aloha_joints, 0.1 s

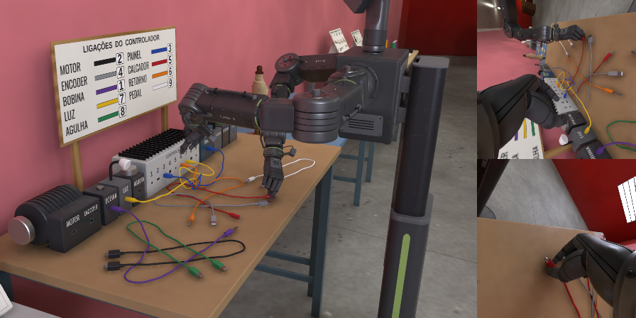R joints 86 16 -128 111 74 -15 -30, 315 65 15, 20 16 -97, -56 83 2, 2, tips 12 29 105, 13 50 105, 6 37 54, -8 33 49, -18 34 44. L joints 81 94 -83 109 128 -54 -105, 450 368 239, 57 -4 -82, 8 100 0, 17, tips 13 -18 104, 13 -60 105, 6 -36 62, -8 -34 56, -18 -33 50. Torso joints 781. Base. Camera -153 1487 652, 36 -87 -33, -92 -39 2
[1.413, 1.643, -1.449, 1.910, 2.240, -0.945, -1.831, 0.22, 0.013, -0.018, 0.104, 0.013, -0.060, 0.105, 0.006, -0.036, 0.062, -0.008, -0.034, 0.056, -0.018, -0.033, 0.050, 1.497, 0.274, -2.238, 1.940, 1.298, -0.269, -0.527, 0.02, 0.012, 0.029, 0.105, 0.013, 0.050, 0.105, 0.006, 0.037, 0.054, -0.008, 0.033, 0.049, -0.018, 0.034, 0.044, 0.781, 0.000, 0.000, 0.000]

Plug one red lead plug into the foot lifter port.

[1.414, 1.643, -1.447, 1.913, 2.237, -0.946, -1.826, 0.21, 0.012, -0.018, 0.104, 0.013, -0.061, 0.105, 0.006, -0.036, 0.062, -0.008, -0.034, 0.055, -0.018, -0.033, 0.050, 1.473, 0.291, -2.186, 1.869, 1.828, -0.373, -1.210, 0.00, 0.013, 0.041, 0.101, 0.015, 0.039, 0.101, 0.006, 0.038, 0.053, -0.008, 0.034, 0.048, -0.018, 0.034, 0.043, 0.781, 0.000, 0.000, 0.000]
